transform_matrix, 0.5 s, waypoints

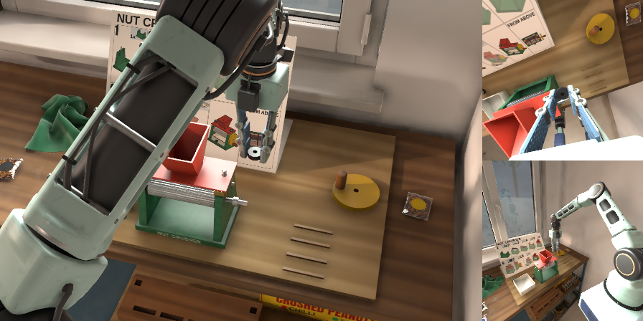R 598 48 202, 0 0 -100, 16 -99 0, 26. Base. Camera -100 -344 948, 61 37 -70, 52 -85 0
matrix: 0.986 0.165 0.001 0.598 0.165 -0.986 0.002 0.048 0.001 -0.002 -1.000 0.202; gripper: 0.026
base: 0.000 0.000 0.000

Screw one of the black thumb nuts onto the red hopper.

matrix: 0.975 0.220 -0.008 0.550 0.220 -0.975 0.002 0.082 -0.008 -0.003 -1.000 0.202; gripper: 0.015
